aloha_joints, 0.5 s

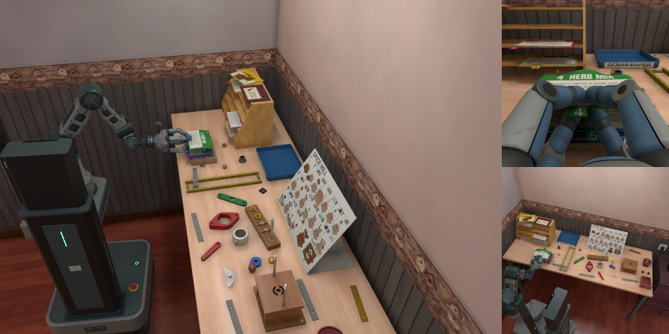R joints -24 100 32 129 22 -65 155, 279 -488 86, 9 -99 -6, -71 -2 -70, 8, tips 0 -13 158, 13 0 157, 0 15 157, -15 0 158. Torso joints 441. Base. Camera -1381 -583 1184, 79 -10 -61, -12 -99 1
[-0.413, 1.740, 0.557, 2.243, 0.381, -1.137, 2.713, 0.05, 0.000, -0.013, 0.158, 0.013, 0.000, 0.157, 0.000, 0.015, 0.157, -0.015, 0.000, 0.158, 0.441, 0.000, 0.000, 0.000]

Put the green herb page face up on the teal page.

[-0.339, 1.773, 0.414, 2.279, 0.055, -0.925, 2.395, 0.22, 0.000, -0.026, 0.158, 0.027, 0.000, 0.157, 0.000, 0.029, 0.157, -0.027, 0.000, 0.157, 0.441, 0.000, 0.000, 0.000]
